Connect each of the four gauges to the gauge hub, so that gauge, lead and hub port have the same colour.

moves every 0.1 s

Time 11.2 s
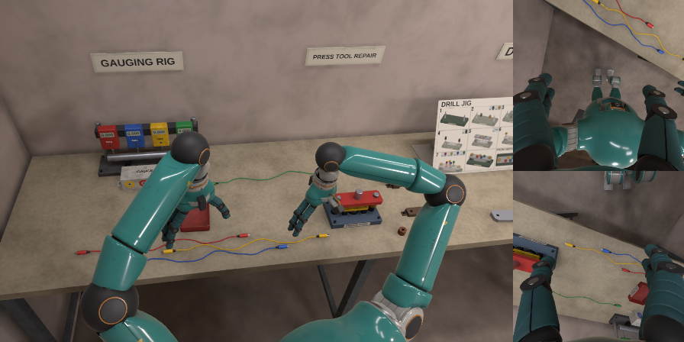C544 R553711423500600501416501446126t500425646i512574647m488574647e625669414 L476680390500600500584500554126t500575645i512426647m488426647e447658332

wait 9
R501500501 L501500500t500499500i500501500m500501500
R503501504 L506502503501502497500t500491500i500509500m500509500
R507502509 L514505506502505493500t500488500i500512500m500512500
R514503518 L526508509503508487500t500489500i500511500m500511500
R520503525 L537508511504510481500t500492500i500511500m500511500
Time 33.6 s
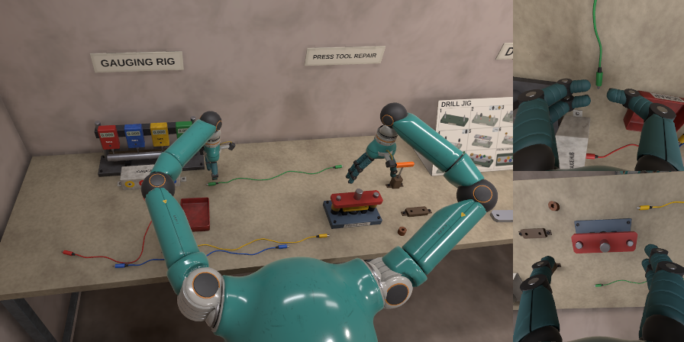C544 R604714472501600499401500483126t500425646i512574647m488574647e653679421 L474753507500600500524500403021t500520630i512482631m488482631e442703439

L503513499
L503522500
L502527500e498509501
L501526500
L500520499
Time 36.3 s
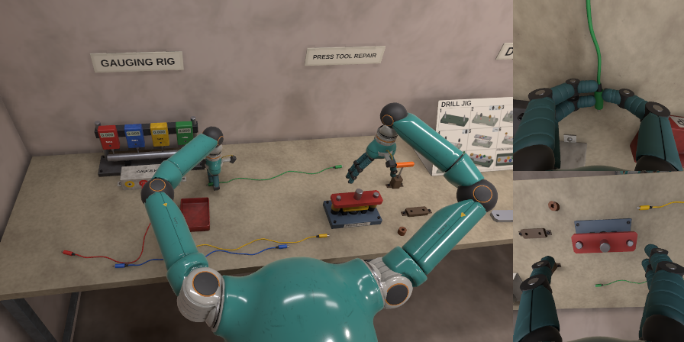C544 R604714472501600499401500483126t500425646i512574647m488574647e653679421 L475768506500600500524500403006t500513629i512491630m488489631e441710440

L498486498500502500500t500484489i500513492m500514492
L497478498500508500500t500481487i500515490m500516490
L494474496500514500500i500516490m500516490
L487474492500520500500m500517490
L480477488500526500500t500481486
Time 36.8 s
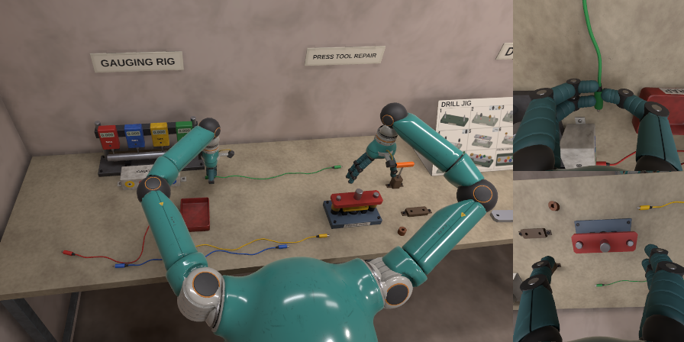C544 R604714472501600499401500483126t500425646i512574647m488574647e653679421 L472757504500600500504500400004t500512629i512492630m488490630e438705437

L476483486500528500500e480491486
L473488484500528500500e477493483
L471493483500528500500e475498481
L470497482499529500500e476499480
L469500482499529500500
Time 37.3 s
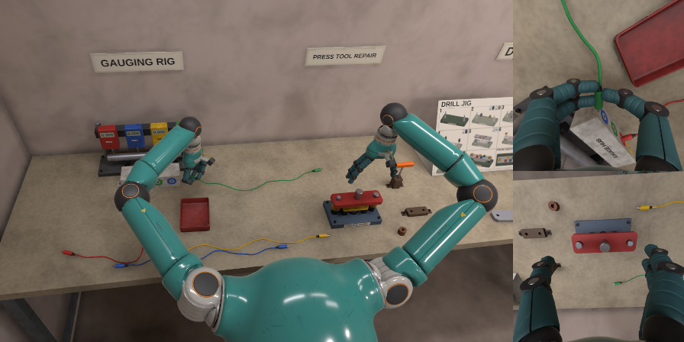C544 R604714472501600499401500483126t500425646i512574647m488574647e653679421 L457751495500600500452500412004t500512629i512492630m488490631e425702427

L470502483500528500500
L470502483500528500500
L469504483499529500500
L469505485499529500500
L470507486500528501500
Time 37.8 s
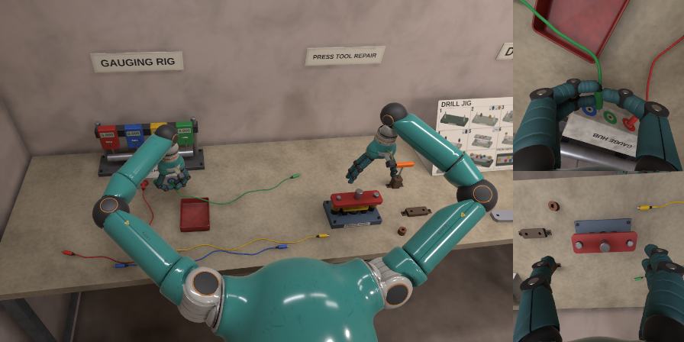C544 R604714472501600499401500483126t500425646i512574647m488574647e653679421 L440753485501600499413500450004t500512629i512492630m488490631e414704416

L471508489500527501500
L472510494500525500500e491501487
L477515502500520500500
L484516509500513500500
L491515511500507500500
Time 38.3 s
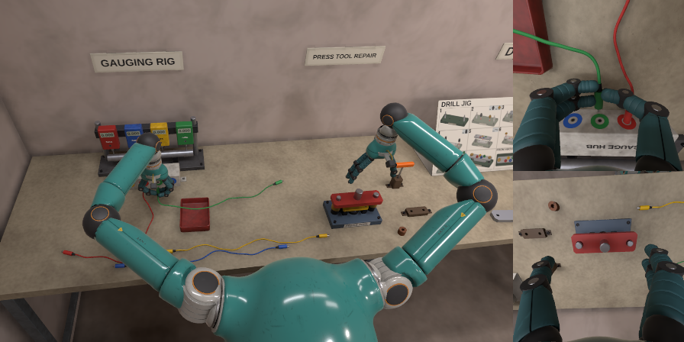C544 R604714472501600499401500483126t500425646i512574647m488574647e653679421 L427759483500600499401500489004t500512629i512492630m488490631e411706411

L497511510
L500506505
hold
hold
L500499504501499501500
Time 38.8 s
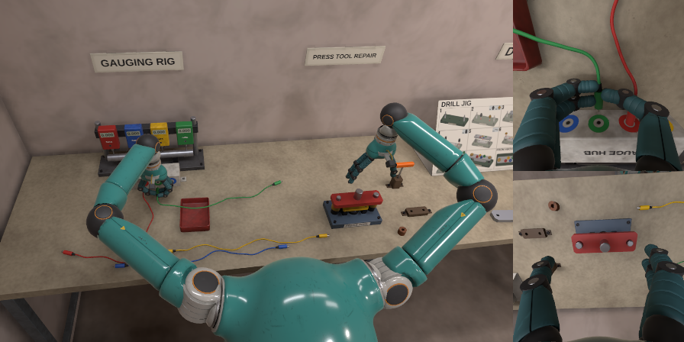C544 R604714472501600499401500483126t500425646i512574647m488574647e653679421 L426762486500600500400500490004t500512629i512492630m488490631e411707413

L499498508
L499499510500499500500
L499499511500499500500
L499499511501499500500
L499500510
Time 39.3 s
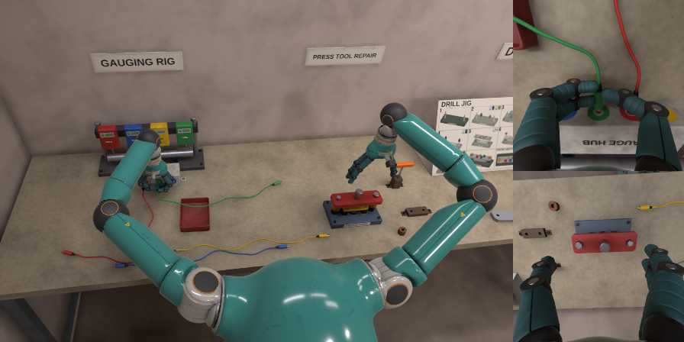C544 R604714472501600499401500483126t500425646i512574647m488574647e653679421 L425762492500600501401500488004t500512629i512492630m488490631e414708417

L499500509
L499499509
L499499510
L499500511
L499500509
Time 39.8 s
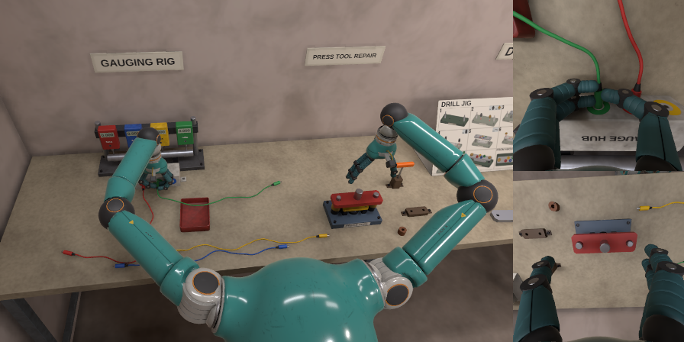C544 R604714472501600499401500483126t500425646i512574647m488574647e653679421 L425762494500600500401500488004t500512629i512492630m488490631e417709420

hold
hold
hold
L499500504
L499500502
L500500500
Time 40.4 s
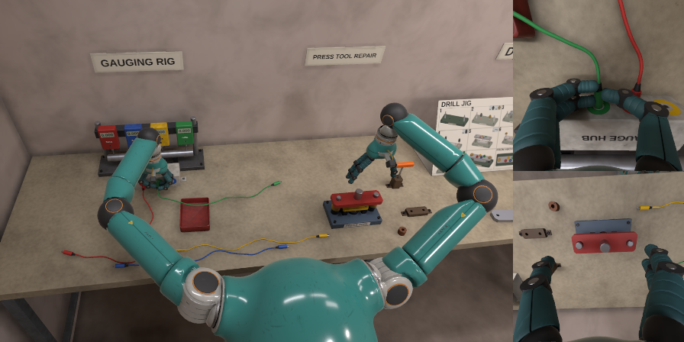C544 R604714472501600499401500483126t500425646i512574647m488574647e653679421 L425762494500600501401500488004t500512630i512492630m488490631e416709420

L500500500
L500500500
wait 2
R506500503501500500500 Lt500483487i500514491m500515490
R513500506502500501500 Lt500492494i500505496m500506495
R525500511503501501500 Lt500503499i500494499m500496498
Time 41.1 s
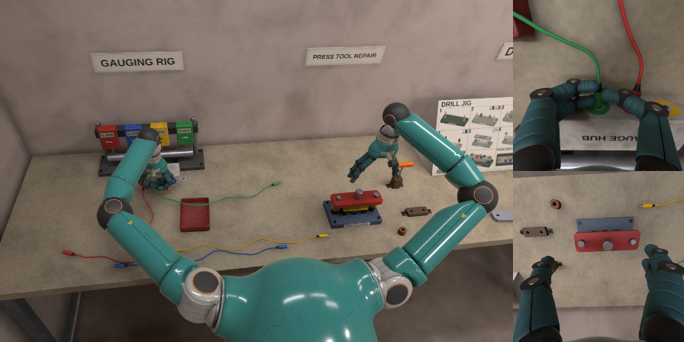C544 R607714474500600501401500483126t500425646i512574647m488574647e654680421 L425762494500600501401500488004t500512630i512492630m488490631e416709419

R534500516505501501500 Lt500507501i500490500m500492500
R535500517505501501500 Lt500508501i500490500m500492500
R531499515504500501500 L500499500i500493501
R523499511503500501500 L500493497t500502500i500498501m500498501
R514500507503501500500 L501486492500499500500
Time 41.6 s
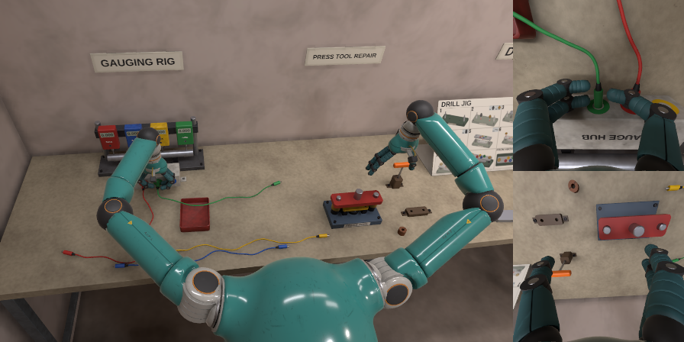C544 R623714482497600508401498484126t500425646i512574647m488574647e659686419 L425761493500600501401500488021t500520630i512482630m488481630e416708419

R506500503 L504481482500496500500m500501500
L507479473499491500500e487487478
R500500500500500500500 L509481469499483500500e486487475
L509487468500477499500e486490475
L509493468499474499500e487492474
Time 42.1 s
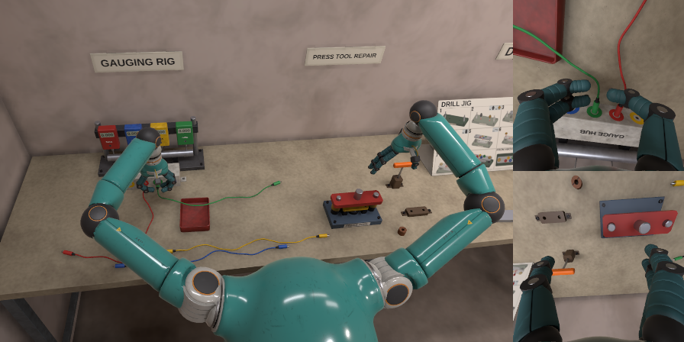C544 R624714483497600509401498485126t500425646i512574647m488574647e660686419 L429751480499600501406500465021t500519630i512482631m488482631e409702407

L509494468499473499500
L510495468499473500500
L511497468499474500500
L510498468500474499500
L510498468500473499500
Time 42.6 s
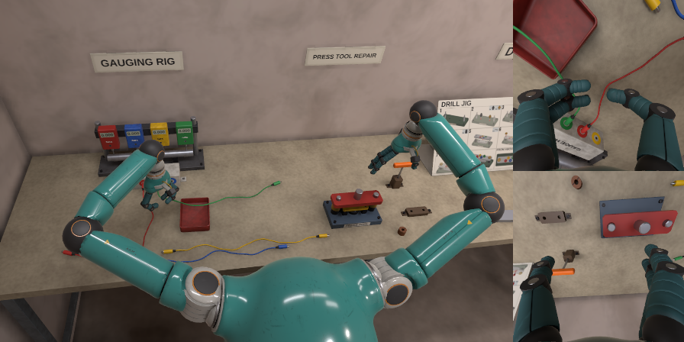C544 R624714483497600509401498485126t500425646i512574647m488574647e660686419 L435749462499600501435500424021t500519630i512482631m488482631e404699394

L511499467499473499500
L511499467499473499500
L510500467499473500500
L510500468499474500500
L510501469500474499500
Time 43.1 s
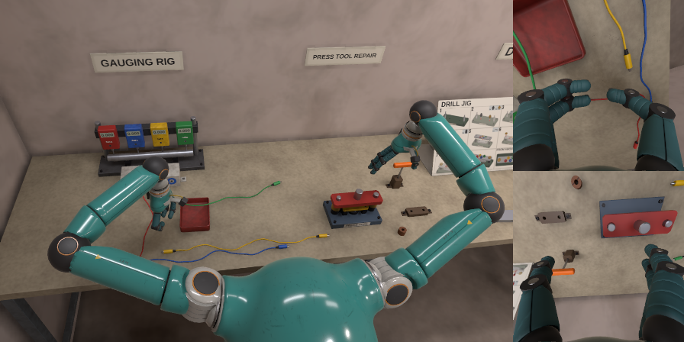C544 R624714483497600509401498485126t500425646i512574647m488574647e660686419 L441748444499600500480500402021t500519630i512482631m488482631e402697381

L510502470500475499500
L508504473499479499500
L506506479499483500500
R500500500 L504508487499489500500
L503509494500494499500
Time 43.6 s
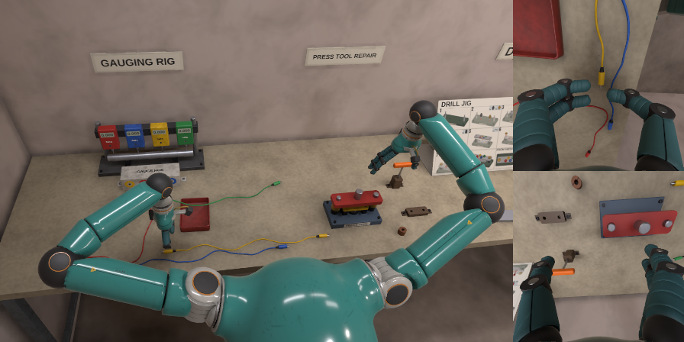C544 R624714483497600509401499485126t500425646i512574647m488574647e660686419 L446751431500600500516500401021t500519630i512482631m488482631e401697371

L501507498
L500503499
hold
hold
B498501498
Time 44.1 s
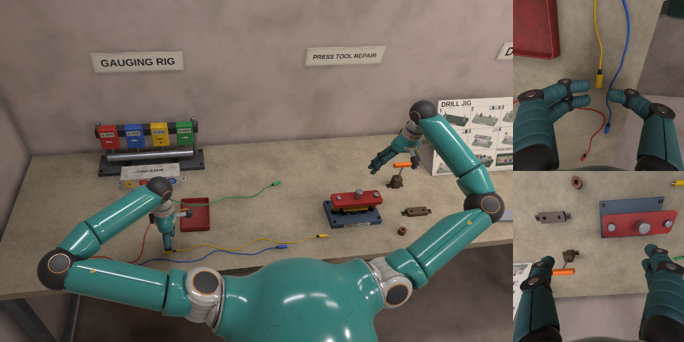C544 R624714483497600509401499485126t500425646i512574647m488574647e660686419 L446753431501600500518500402021t500519630i512482631m488482631e401697370

B494504494
B491505491
hold
hold
hold
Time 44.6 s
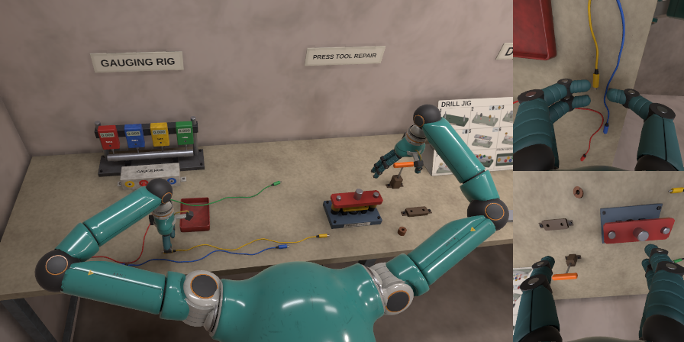C544 R626714479497600510401499486126t500425646i512574647m488574647e660686413 L446753429501600500516500401021t500519630i512482631m488482631e400697370

hold
hold
hold
hold
hold
